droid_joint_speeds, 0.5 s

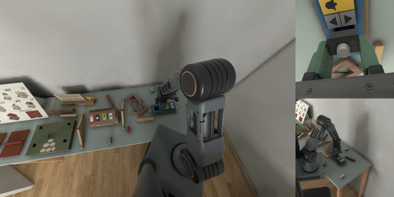R joints -40 32 124 0 24 97, 340 232 92, -1 0 -100, -85 -53 1, 43. Torso joints 565. Base. Head 24 61. Camera 0 193 775, 45 20 -87, 40 -92 0

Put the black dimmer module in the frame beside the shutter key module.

[0.01, 0.09, -0.01, 0.00, -0.08, -0.01, 0.65, 0.000, 0.000, 0.000, 0.000, 0.00, 0.00]
